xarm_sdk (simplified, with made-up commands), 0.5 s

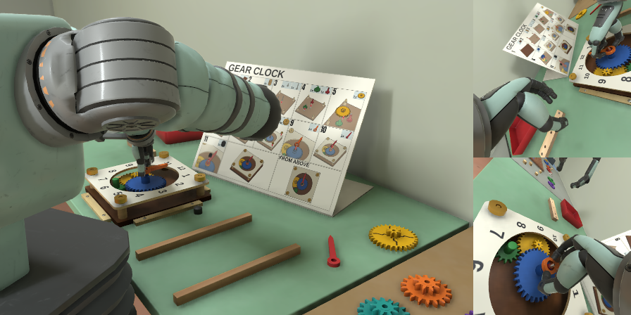R 474 80 56, 2 1 -100, 92 39 2, 15, tips 13 17 91, 15 53 92, 5 38 54. L 589 251 153, 0 -1 -100, -53 85 -1, 40, tips 13 -13 104, 20 -66 105, 5 -65 105. Base. Camera -313 -547 461, 84 42 -36, 44 -90 -2
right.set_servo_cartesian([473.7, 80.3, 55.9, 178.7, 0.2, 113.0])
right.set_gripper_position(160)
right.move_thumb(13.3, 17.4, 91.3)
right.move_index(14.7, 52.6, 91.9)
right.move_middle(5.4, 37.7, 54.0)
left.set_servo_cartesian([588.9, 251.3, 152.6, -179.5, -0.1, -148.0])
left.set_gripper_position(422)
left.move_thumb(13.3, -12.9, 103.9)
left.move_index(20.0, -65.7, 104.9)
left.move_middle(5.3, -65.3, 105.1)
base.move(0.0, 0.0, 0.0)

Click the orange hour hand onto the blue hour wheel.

right.set_servo_cartesian([474.3, 80.0, 47.0, 178.6, 0.3, 113.0])
right.set_gripper_position(0)
right.move_thumb(13.3, 19.5, 90.1)
right.move_index(15.5, 47.2, 89.6)
right.move_middle(5.4, 37.7, 53.9)
left.set_servo_cartesian([588.9, 251.7, 152.5, -179.6, -0.1, -148.0])
left.set_gripper_position(421)
left.move_thumb(13.2, -13.1, 103.9)
left.move_index(20.0, -65.9, 104.9)
left.move_middle(5.1, -65.7, 104.9)
base.move(0.0, 0.1, 0.0)
